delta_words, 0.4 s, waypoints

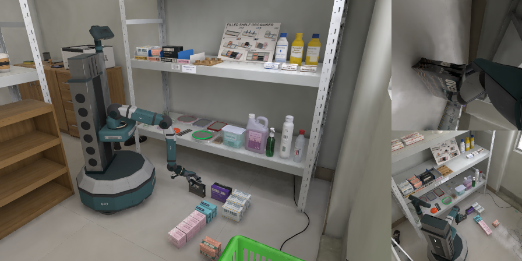R -7 1170 1649, 52 66 -54, 72 0 70, 28, tips 16 25 124, 21 68 125, 4 69 125. Base. Camera 1253, 0 40 92, 100 1 0

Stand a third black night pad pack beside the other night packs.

R right 3 up 1 away 1 tipaway 10 cw 8 tipleft 7 close 5t500502500i500497500m500498499 B500500500
